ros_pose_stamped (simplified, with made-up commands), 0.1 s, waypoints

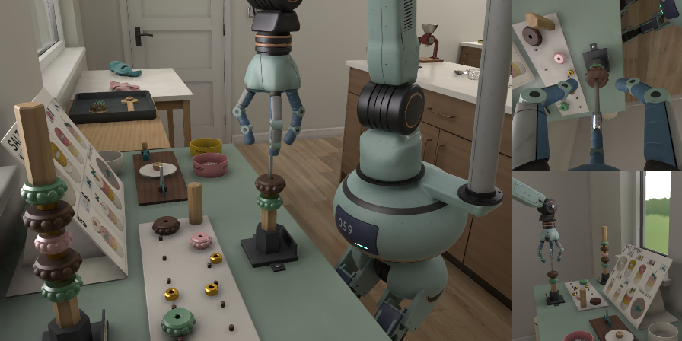R 355 77 228, 0 1 -100, -55 83 0, 64, tips 0 -40 146, 35 20 147, -35 20 146. Camera 765 679 460, -49 -79 -37, -85 53 1
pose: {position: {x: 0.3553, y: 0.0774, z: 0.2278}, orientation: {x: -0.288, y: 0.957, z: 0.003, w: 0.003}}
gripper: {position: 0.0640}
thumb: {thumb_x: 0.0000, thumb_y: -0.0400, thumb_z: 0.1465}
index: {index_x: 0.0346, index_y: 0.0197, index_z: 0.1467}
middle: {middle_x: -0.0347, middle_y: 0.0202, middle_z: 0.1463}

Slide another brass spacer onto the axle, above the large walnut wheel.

pose: {position: {x: 0.3553, y: 0.0774, z: 0.2828}, orientation: {x: -0.289, y: 0.957, z: 0.001, w: 0.004}}
gripper: {position: 0.0359}
thumb: {thumb_x: 0.0000, thumb_y: -0.0246, thumb_z: 0.1465}
index: {index_x: 0.0212, index_y: 0.0118, index_z: 0.1467}
middle: {middle_x: -0.0215, middle_y: 0.0123, middle_z: 0.1463}
